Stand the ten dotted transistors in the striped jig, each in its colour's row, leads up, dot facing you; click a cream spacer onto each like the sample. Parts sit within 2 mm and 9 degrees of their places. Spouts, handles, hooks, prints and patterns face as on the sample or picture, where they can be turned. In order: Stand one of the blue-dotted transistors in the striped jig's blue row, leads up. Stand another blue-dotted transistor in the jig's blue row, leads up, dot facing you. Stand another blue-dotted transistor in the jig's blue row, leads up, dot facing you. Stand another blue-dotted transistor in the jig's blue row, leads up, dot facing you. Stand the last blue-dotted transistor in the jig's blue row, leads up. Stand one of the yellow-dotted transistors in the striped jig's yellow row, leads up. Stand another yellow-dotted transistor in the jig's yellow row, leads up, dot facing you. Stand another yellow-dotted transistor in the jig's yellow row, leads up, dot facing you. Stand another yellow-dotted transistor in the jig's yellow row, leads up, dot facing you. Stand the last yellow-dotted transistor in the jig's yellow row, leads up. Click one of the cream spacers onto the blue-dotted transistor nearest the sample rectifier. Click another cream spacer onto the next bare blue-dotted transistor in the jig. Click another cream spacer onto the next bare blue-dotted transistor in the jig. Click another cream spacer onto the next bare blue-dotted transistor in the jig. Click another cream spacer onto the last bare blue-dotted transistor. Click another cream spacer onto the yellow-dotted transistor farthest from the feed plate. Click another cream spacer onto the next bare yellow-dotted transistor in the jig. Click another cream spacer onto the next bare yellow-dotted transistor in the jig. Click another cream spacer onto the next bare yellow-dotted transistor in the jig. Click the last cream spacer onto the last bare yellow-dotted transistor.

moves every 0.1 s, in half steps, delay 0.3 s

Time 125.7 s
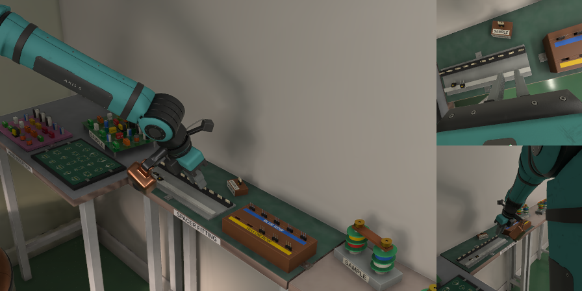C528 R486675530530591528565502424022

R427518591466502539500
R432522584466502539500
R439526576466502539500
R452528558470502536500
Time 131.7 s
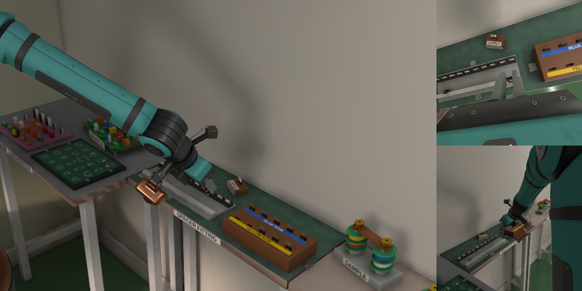C528 R496674521544580541566502425014

R564498425531500460500
R562500428531500460500
R557506433531500460500
R543510447528500464500
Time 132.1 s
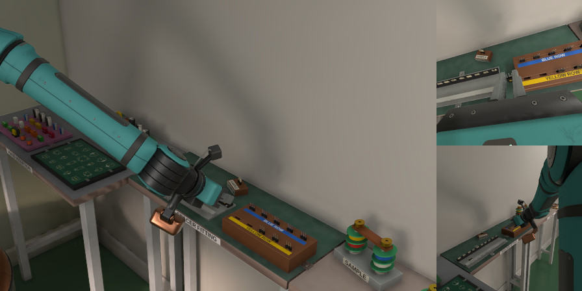C528 R506674510558560555567502426014

R528510464523500471500
R513506483515500481500
hold
R502498498503500495500
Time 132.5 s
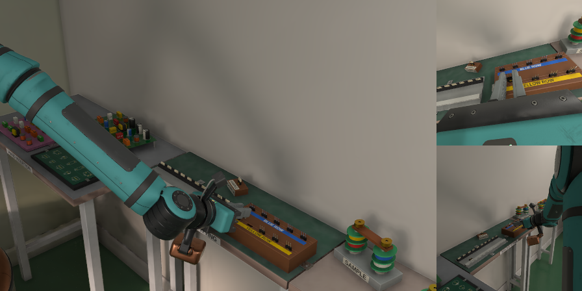C528 R515675499568536563568500426014

hold
hold
R498498502
hold
